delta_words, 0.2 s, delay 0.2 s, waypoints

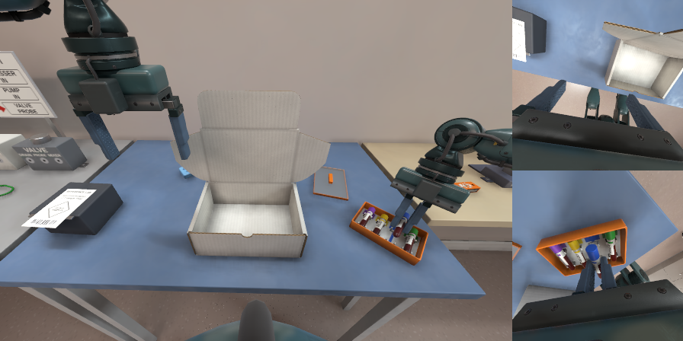R 330 352 261, -29 91 -29, 70 0 -71, 12. L -178 157 261, 0 100 0, 100 0 0, 110. Base. Head 0 37. Camera 1251, 0 60 80, 100 0 0

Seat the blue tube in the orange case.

R right 2 down 16 away 1 close 2 L right 0 B500500500
